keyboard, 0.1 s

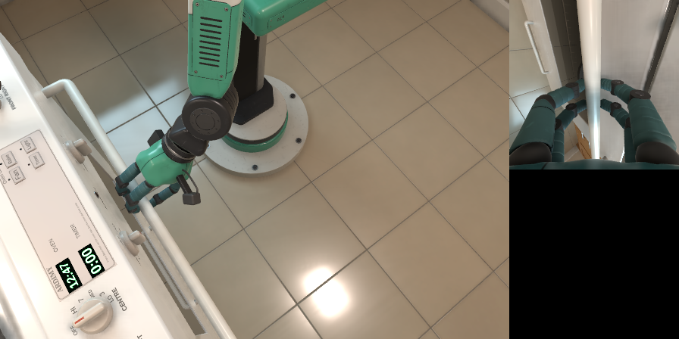R -198 659 215, -58 76 -30, -62 -65 -44, 14, tips 19 -16 146, 18 14 146, -18 15 146, -18 -17 146. Camera 1405, 2 92 38, 100 -2 0

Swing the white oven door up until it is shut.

> d9 r8 w5 z4 thumb 0 -2 0 index 0 2 0 middle 0 2 0 ring 0 -2 0
